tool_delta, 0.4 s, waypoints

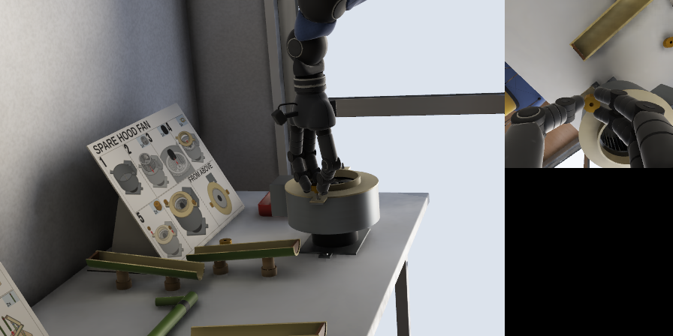R 85 449 1552, 0 100 0, -45 0 89, 12, tips 0 -17 176, 15 17 177, -15 18 177. Base. Camera 1412, -2 26 97, 100 9 0

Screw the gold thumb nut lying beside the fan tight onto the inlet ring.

R500500513500500500488t500511496i500492497m500491497 B500500500
